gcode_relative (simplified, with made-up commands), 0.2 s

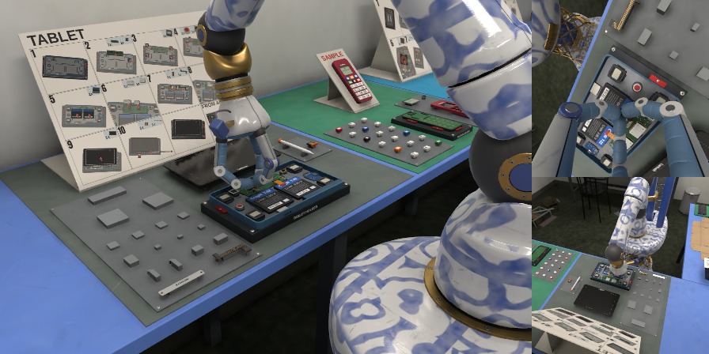R 447 23 46, -31 1 -95, 95 0 -31, 4, tips 0 -8 131, 10 5 132, -10 5 132. Base. Camera -84 497 419, 65 -61 -45, -68 -73 -1

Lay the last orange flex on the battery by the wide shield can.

G91 G1 X4.0 Y-18.5 Z-1.6 A0.0 B0.0 C0.0 S0.6
